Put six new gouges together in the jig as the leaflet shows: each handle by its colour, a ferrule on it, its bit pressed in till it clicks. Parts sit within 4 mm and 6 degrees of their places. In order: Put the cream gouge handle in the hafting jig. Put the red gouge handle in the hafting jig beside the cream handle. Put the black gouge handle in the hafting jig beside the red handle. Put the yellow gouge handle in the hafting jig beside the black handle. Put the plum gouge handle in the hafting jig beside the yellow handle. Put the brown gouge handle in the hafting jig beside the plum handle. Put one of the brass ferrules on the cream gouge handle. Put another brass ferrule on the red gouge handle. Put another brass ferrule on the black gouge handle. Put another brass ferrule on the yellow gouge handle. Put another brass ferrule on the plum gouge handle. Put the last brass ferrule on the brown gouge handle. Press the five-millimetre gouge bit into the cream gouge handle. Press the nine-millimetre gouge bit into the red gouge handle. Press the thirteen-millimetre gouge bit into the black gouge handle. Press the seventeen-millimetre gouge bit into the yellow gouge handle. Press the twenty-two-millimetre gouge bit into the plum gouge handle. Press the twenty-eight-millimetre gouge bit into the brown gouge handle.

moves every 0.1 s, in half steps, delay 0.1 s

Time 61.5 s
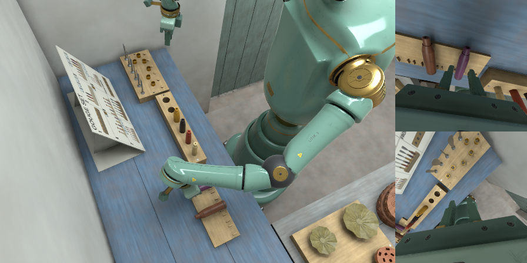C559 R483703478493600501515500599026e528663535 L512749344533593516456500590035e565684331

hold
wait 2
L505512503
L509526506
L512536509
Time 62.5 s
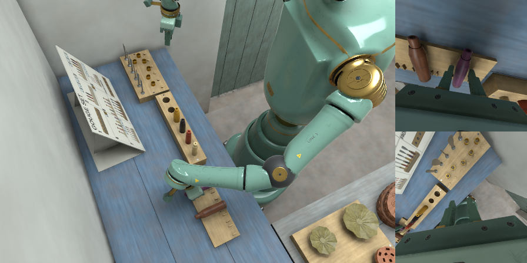C559 R483703478493600501515500599026e528663535 L516758346533593516456500590035e567688333

hold
L500500500
L500500500500500500466
hold
hold
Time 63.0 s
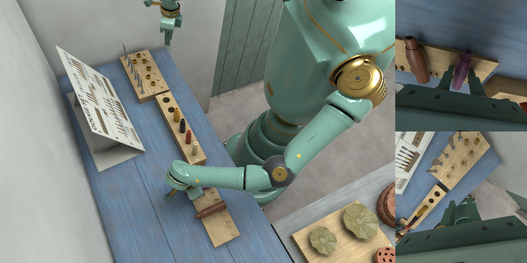C559 R483703478493600501515500599026e528663535 L516759346533593516456500590027e567688334

hold
L500496500
L502484501
L501466502499500502500
L496444514498502508500
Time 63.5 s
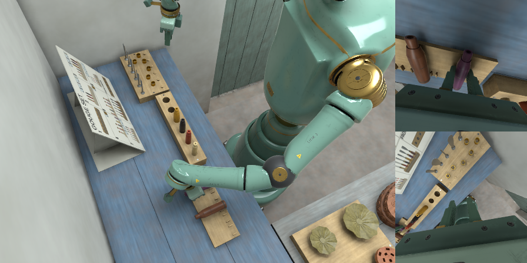C559 R483703478493600501515500599026e528663535 L516758346532593516456500590026e568688333

L491426527498504514500
L484420545496504522500
L479420558494506530500
L477418564491508535500
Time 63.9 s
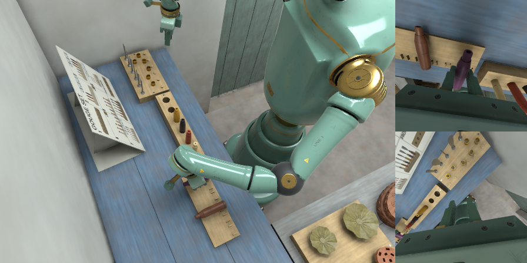C559 R483703478493600501515500599026e528663535 L514744351522597512458498591026e571684326

L475418566491508535500
L475428566493506535500
L475440566493506535500
L477456566493508535500
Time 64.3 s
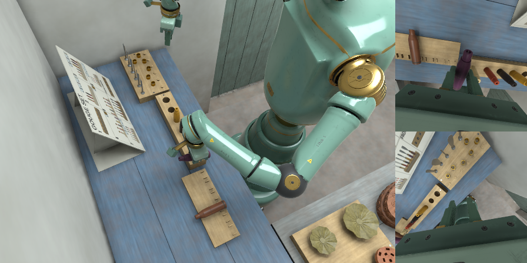C559 R483703478493600501515500599026e528663535 L508727365497600505464495593026e570681324

L477468566493508535500
L477476564491508535500
L475478566491508535500e487524536
L474480568492506537500
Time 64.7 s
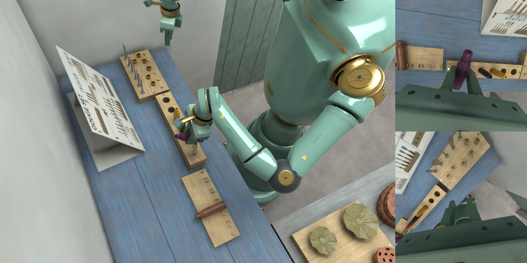C559 R483703478493600501515500599026e528663535 L503720379472596499471492595026e567683328

L477480566492506537500
L478482567492508537500
L479486565490508537500
L478492567491508535500
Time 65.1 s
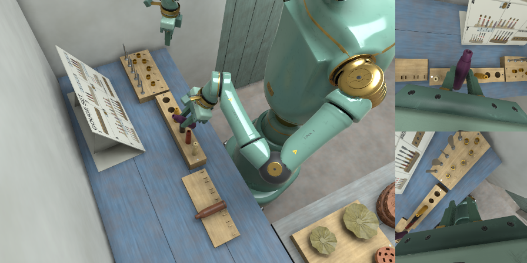C559 R483703478493600501515500599026e528663535 L498716393447585495478492597026e564688337

L478494567490508537500
L478494567492508537500
L479494565492508537500
L480496567491508535500
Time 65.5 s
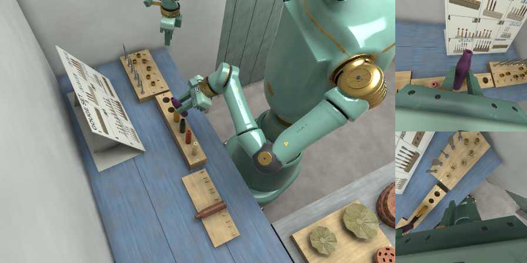C559 R483703478493600501515500599026e528663535 L493714407427568493485494599026e562691346

L481502565491506535500
L482528561491506533500
L484556554492506529500
L490572537494506521500
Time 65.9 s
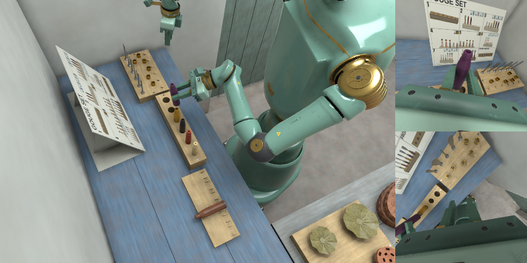C559 R483703478493600501515500599026e528663535 L488716421412547492490498600026e559694356

L494572521497504512500
L497556510498502506500
L499536504
L500520500
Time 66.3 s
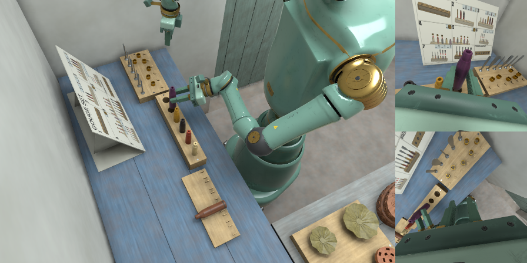C559 R483703478493600501515500599026e528663535 L486729427407536494493500600026e560697363

L501506498500500500500
hold
hold
hold
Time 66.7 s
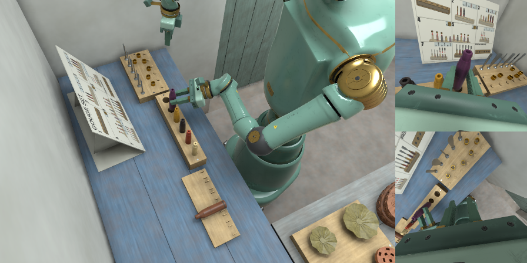C559 R483703478493600501515500599026e528663535 L486731427407536494493500600026e561697363

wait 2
L499506504
L496510507
L494512509498500499500
L494512509
L497512505
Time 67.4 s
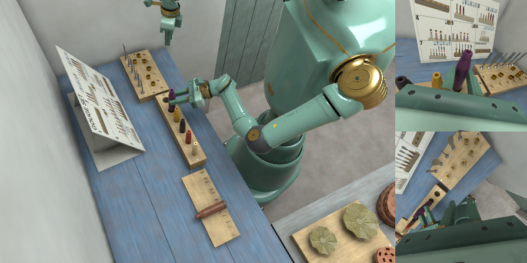C559 R483703478493600501515500599026e528663535 L485733428407536493493500600026e560698365

L499514502
hold
hold
L502500501
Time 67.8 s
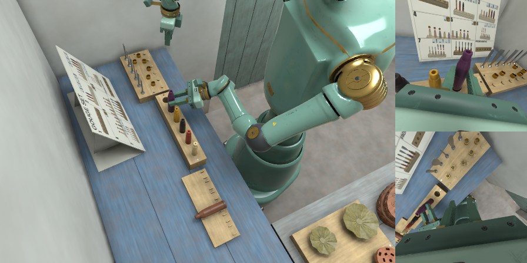C559 R483703478493600501515500599026e528663535 L485736428407536493493501600026e560698367

hold
L500500500
hold
L499500502
L499504502
L500508500
L500512500
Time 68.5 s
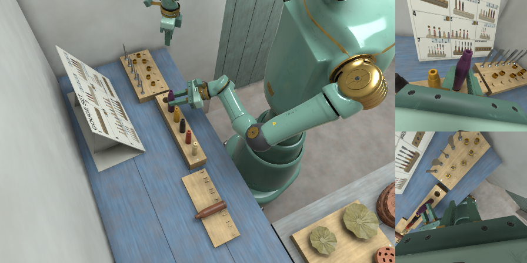C559 R483703478493600501515500599026e528663535 L485736429407536493493501600026e560698367

L500520500
L500532500
L498540499
L500534500e499502510
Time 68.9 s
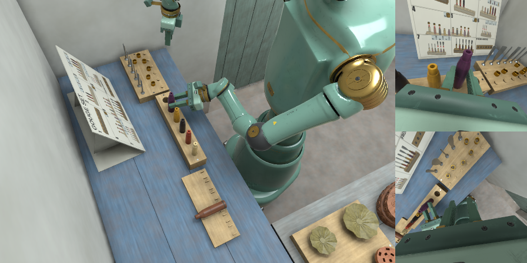C559 R483703478493600501515500599026e528663535 L485741429407536493493501600026e561699369

L502526501
L500518500
L500510500
hold
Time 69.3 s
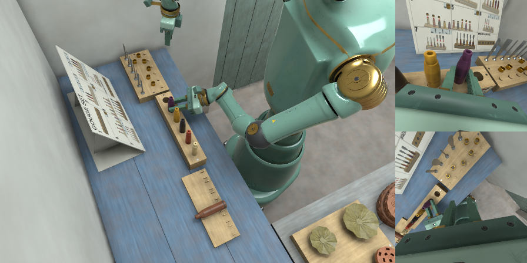C559 R483703478493600501515500599026e528663535 L485747429407536493493501600026e561700371

L500502500
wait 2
L500502500500500500514
L500502500500500500508
hold
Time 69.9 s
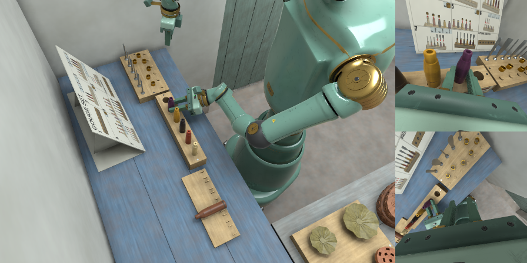C559 R483703478493600501515500599026e528663535 L485747429407536493493501600028e561700371

hold
L504490499
L512476501
L520456501
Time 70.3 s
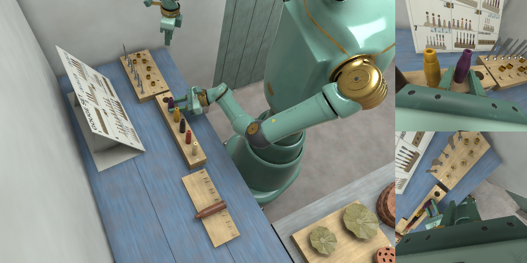C559 R483703478493600501515500599026e528663535 L485747429407536493493501600034e561700371

L531436502
L531420492501500498500
L526412478502498492500e499490456
L520428456505496483500e501486449
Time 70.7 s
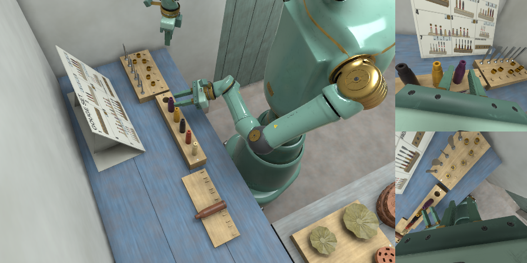C559 R483703478493600501515500599026e528663535 L491734429407537494494501600034e562700364

L518460430507492473500e510488437
L520488414509492467500
L522504409510492463500
L522510409510492463500
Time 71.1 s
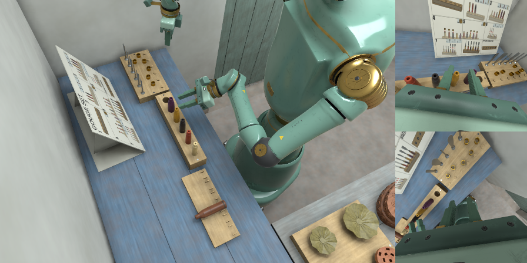C559 R483703478493600501515500599026e528663535 L495724416416553493490497599034e564697351

L521510410508492463500
L523510411508492463500
L524508409510490461500
L524508409510490461500
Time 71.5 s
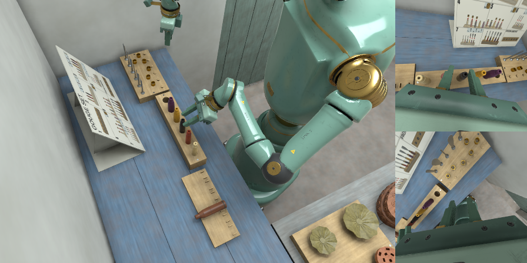C559 R483703478493600501515500599026e528663535 L500726397433574493483494598034e570693337

L523508411508492463500
L526508410508492463500
L525508411510492463500
L526510410510490461504
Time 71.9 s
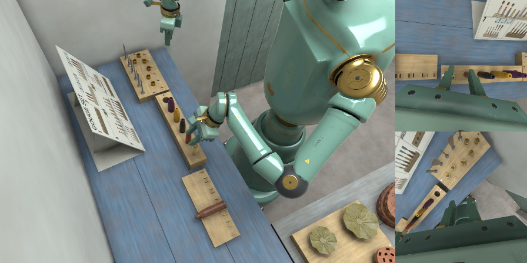C559 R483703478493600501515500599026e528663535 L506728378455589496476492597034e575686324

L525518411510492461500
L525528411510492461500
L525536411510492463500
L527540412508492463500
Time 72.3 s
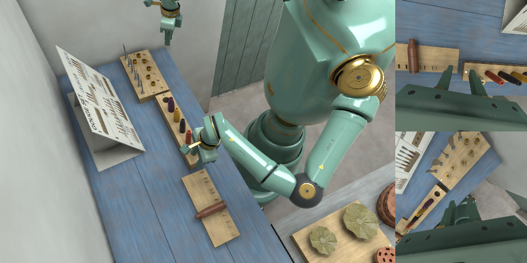C559 R483703478493600501515500599026e528663535 L511732359481598502468492594038e580679316

L527542414508492463500
L527542414510492463503
L527542412510492463500
L525538420507494467495
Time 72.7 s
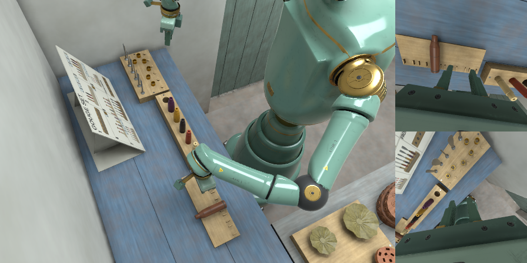C559 R483703478493600501515500599026e528663535 L517741341508599509461495592041e581677315

L521532429506494470500
L515524444504494478500
L510516463502496486500
L505508481500500492500
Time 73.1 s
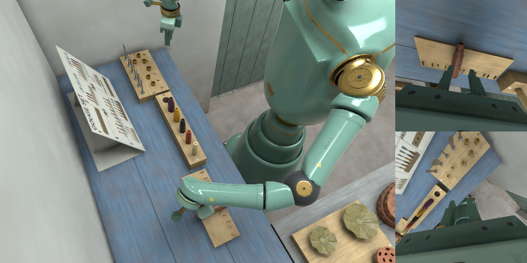C559 R483703478493600501515500599026e528663535 L522748326529594516456498590036e576678318

hold
L501500498
hold
hold
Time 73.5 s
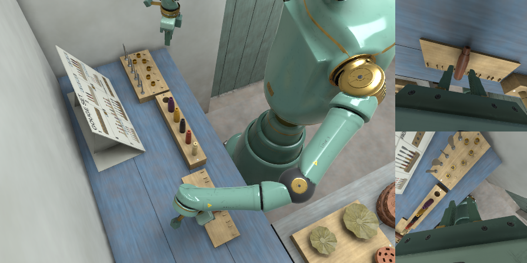C559 R483703478493600501515500599026e528663535 L522749323532593516456500590036e574678320

hold
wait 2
L505514505
L508526508
L510536509
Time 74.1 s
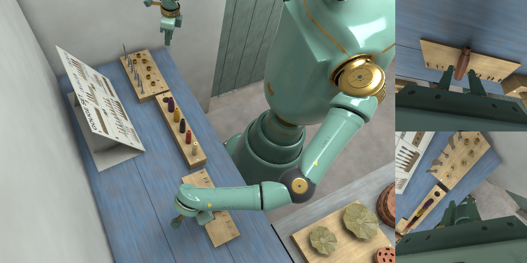C559 R483703478493600501515500599026e528663535 L523750324532593516456500590036e574679320

L513540507500502500500
L513536507
L509524506
L505512503
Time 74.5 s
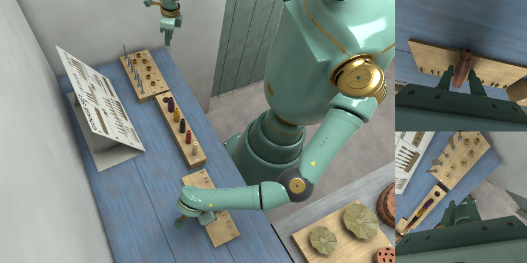C559 R483703478493600501515500599026e528663535 L525758325533593516457500590036e575682322

hold
hold
L500498500500500500464
hold
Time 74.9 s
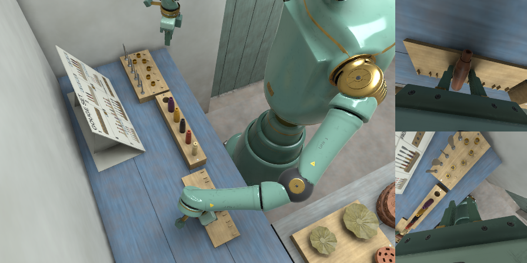C559 R483703478493600501515500599026e528663535 L526760326533593516457500590036e575683322

hold
L500500500
L500498500
L500484500
L499466502499500502500
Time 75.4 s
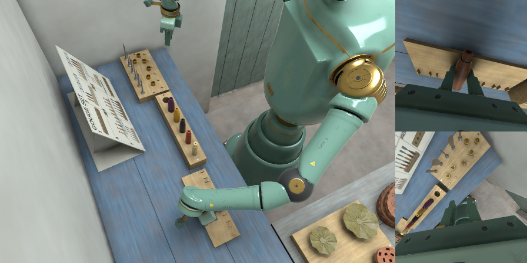C559 R483703478493600501515500599026e528663535 L526759326533593516457500590028e575683322

L494448517498500508500
L487434536498502514500
L479434558497506520500
L473440573495506528500
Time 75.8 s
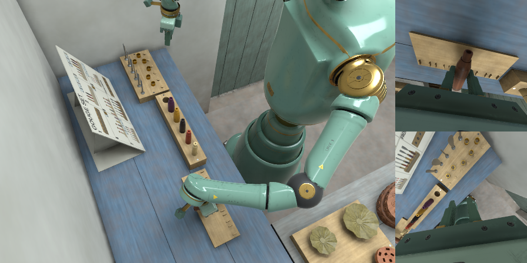C559 R483703478493600501515500599026e528663535 L523747331525596513458498591028e579679317

L469442581494506531500
L466440584494508531500
L466442584494508531500
L466442582494508531500
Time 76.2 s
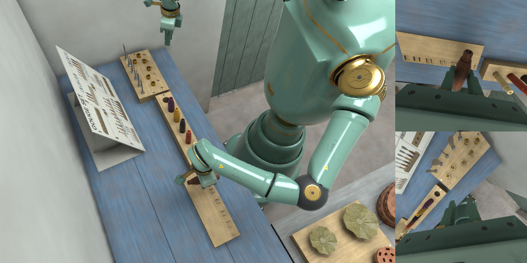C559 R483703478493600501515500599026e528663535 L516735348503600507464495593028e580677314

L466440582494508531500
L466440582494508531500
L465444586493508533500
L465450588493508535500
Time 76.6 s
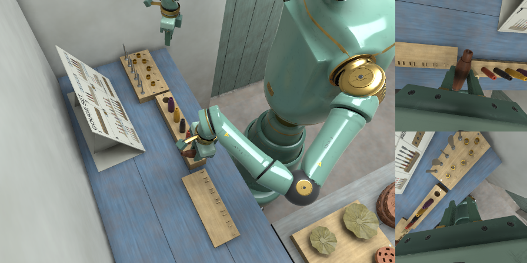C559 R483703478493600501515500599026e528663535 L509722365480598502470492595028e575676317

L466462590493508535500
L465472588493508535500
L464480590493508535500
L466484590495508536500
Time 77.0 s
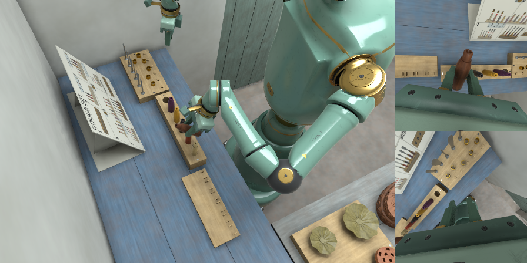C559 R483703478493600501515500599026e528663535 L501715384456590498478492597028e566678326

L466488592493508535500
L466490590493508535500
L466492592492508537500
L468494591492508537500
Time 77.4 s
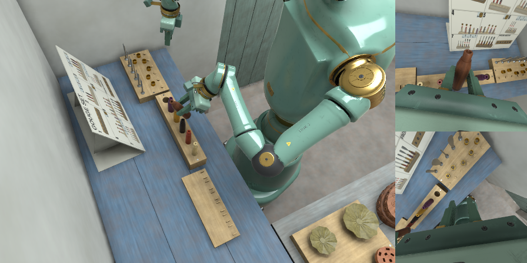C559 R483703478493600501515500599026e528663535 L493712404435576496485492599028e559683339

L468494593492510537500
L468496593493510535500
L468502591493508535500
L471510588493508535500
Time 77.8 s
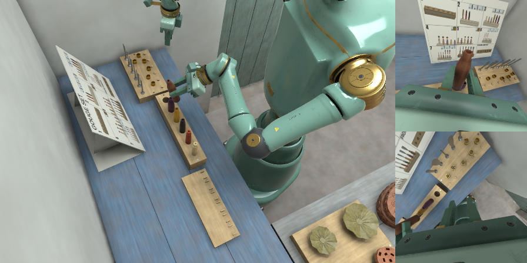C559 R483703478493600501515500599026e528663535 L486711423417556497493495600028e554686355

L476540574492508529500
L481568555494506521500
L489580532496504514500
L495576517498504508500
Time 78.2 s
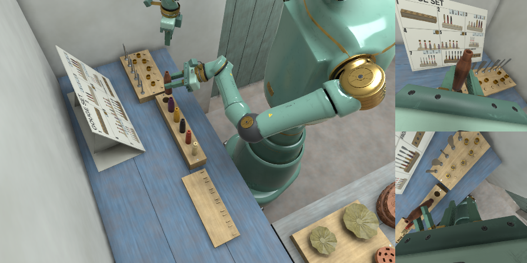C559 R483703478493600501515500599026e528663535 L481721438408539498497499600028e552689370

L498556506
L499536502
L498518499500500500500
L499508498
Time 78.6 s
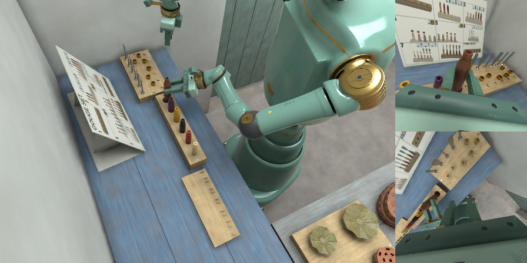C559 R483703478493600501515500599026e528663535 L480731440407536499499500600028e554692374

hold
hold
hold
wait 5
L499504504
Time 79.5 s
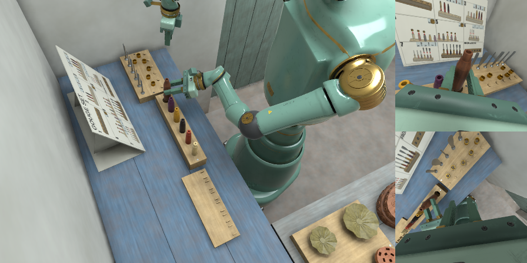C559 R483703478493600501515500599026e528663535 L480732439407536499499499600028e555692375

L496508507
L495512511498500499500
L495512511
L497514505
